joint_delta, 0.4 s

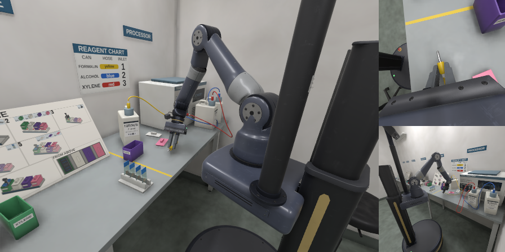R joints 4 56 93 33 52 -145, 447 69 39, -21 44 -87, 90 44 0, 15. Torso joints 514. Base. Camera -163 557 447, 66 -66 -35, -69 -72 5

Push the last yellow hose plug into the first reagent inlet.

R546421545525503574485 B500500500
